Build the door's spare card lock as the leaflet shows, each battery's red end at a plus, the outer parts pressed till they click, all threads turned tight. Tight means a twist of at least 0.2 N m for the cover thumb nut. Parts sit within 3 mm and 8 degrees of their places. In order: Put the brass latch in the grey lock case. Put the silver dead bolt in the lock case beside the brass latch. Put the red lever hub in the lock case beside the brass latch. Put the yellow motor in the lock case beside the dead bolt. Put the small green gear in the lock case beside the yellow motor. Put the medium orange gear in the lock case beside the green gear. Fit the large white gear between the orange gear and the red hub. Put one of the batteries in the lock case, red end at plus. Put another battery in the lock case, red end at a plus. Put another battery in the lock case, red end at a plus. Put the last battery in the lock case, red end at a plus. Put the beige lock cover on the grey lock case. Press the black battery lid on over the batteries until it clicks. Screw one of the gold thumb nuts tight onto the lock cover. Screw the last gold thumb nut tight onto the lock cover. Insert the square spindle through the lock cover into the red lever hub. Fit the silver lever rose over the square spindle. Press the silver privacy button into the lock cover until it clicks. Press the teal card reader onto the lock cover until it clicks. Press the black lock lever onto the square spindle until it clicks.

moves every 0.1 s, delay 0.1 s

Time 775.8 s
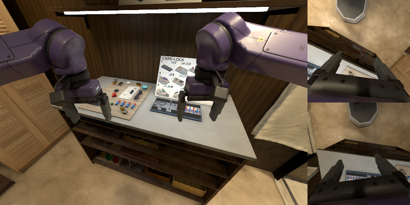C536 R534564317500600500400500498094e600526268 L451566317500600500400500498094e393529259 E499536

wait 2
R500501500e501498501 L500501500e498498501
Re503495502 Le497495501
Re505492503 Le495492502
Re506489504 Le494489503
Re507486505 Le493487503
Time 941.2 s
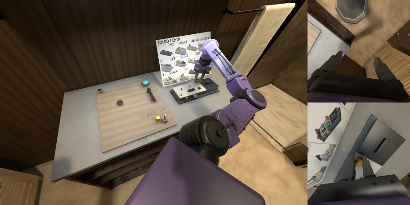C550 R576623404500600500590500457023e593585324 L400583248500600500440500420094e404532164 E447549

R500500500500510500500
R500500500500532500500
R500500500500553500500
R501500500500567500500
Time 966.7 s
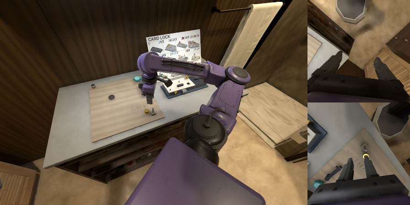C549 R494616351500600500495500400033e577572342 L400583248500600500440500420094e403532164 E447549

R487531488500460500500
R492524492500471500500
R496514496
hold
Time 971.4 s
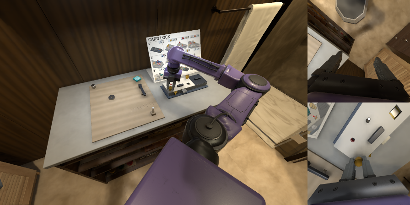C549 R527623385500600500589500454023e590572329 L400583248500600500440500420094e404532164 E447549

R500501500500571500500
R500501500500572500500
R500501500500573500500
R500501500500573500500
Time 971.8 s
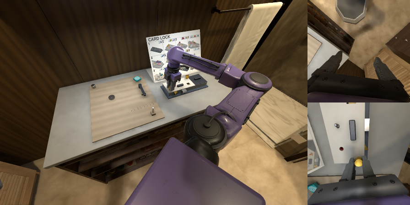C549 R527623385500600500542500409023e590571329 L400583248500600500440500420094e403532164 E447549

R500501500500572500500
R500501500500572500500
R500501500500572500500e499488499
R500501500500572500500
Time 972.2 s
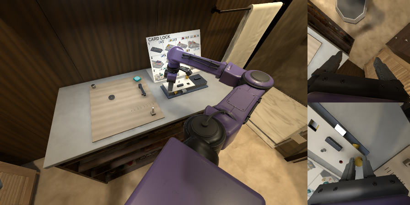C549 R527623385500600500466500406023e590569329 L400583248500600500440500420094e403532164 E447549

R500501500500572500500
R500501500500572500500
R500501500500572500500
R500501500500572500500
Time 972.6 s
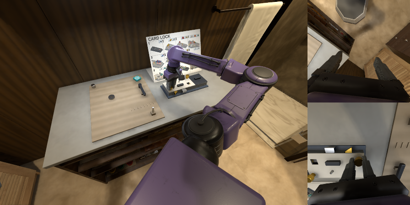C549 R527623385500600500406500465023e589564329 L400583248500600500440500420094e404532164 E447549

R500501500500572500500
R500501500500572500500
R500501500500572499500
R500501500500572499500
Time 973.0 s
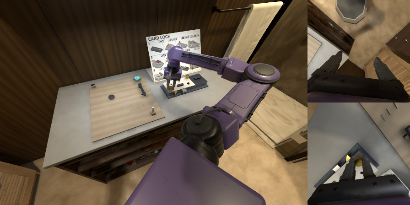C549 R527623385500600500408500540023e589561329 L400583248500600500440500420094e404532164 E447549

R500501500500572499500
R500501500500568499500
R500501500500551499500
hold
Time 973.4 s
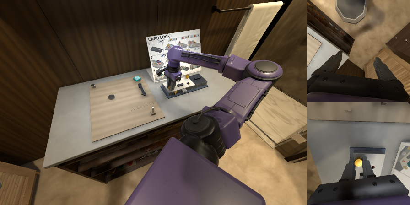C549 R527623385500600500452500587023e588559329 L400583248500600500440500420094e404532164 E447549

hold
hold
R500501500500501500500
hold
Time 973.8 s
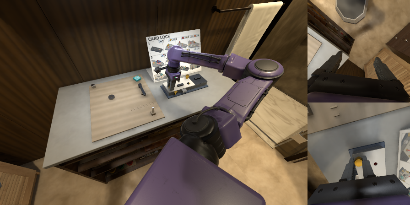C549 R527623385500600500468500595023e588558328 L400583248500600500440500420094e404532164 E447549

hold
hold
R500501500500499500510
hold
hold
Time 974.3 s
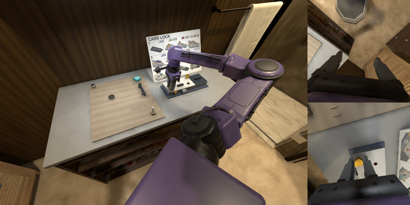C549 R527623385500600500468500595033e588558328 L400583248500600500440500420094e404532164 E447549

hold
R500500499500489500500
R500500499500468500500
R500500499500448500500
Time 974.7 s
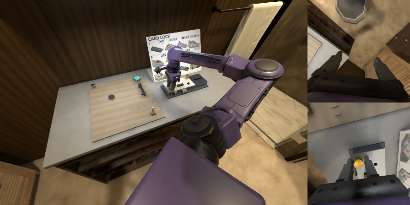C549 R527623385500600500463500593033e588558328 L400583248500600500440500420094e404532164 E447549

R500500499500435500500
R500500500500430500500
R501499500500429500500
R500499500500428500500
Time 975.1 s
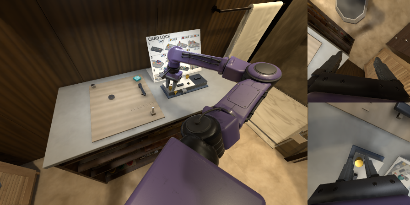C549 R527623385500600500409500542033e589562328 L400583248500600500440500420094e404532164 E447549

R500500500500428499500e501507501
R500500500500428499500
R500500500500428499500
R500499500499428500500
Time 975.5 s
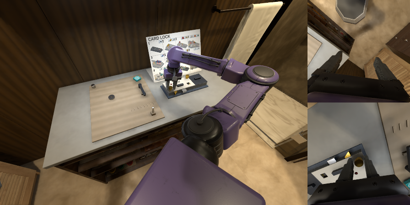C549 R527623385500600500403501477033e589564329 L400583248500600500440500420094e404532164 E447549

R500500500499428500500
R500500500499428500500
R500500500500428500500
R500500500500428500500
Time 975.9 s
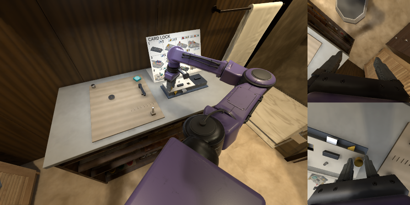C549 R527623385500600500455500411033e589567329 L400583248500600500440500420094e404532164 E447549

R500499499500428500500
R500499499500428500500
R500499500500428500500
R500500500500428500500
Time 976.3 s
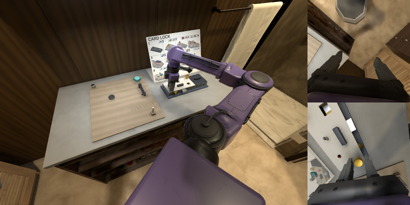C549 R527623385500600500520500402033e590570329 L400583248500600500440500420094e404532164 E447549

R500500500500428500500
R500500500500428500500e500504500
R500500500500428500500
R500499500500428500500
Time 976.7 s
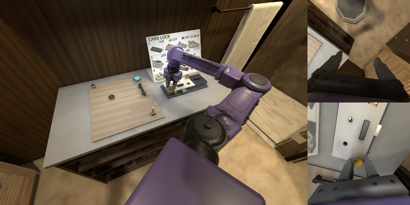C549 R527623385500600500588500452033e590572329 L400583248500600500440500420094e404532164 E447549

R500499500500428500500
R500500500499428500500
R500500500499428500500
R500500500500440500500
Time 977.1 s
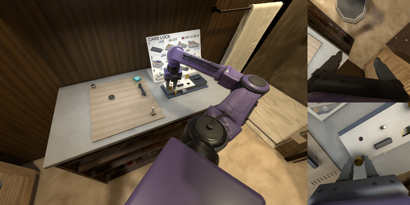C549 R527623385500600500598500518033e590574329 L400583248500600500440500420094e404532164 E447549

R500500500500460500500
hold
hold
R500500499500498500466
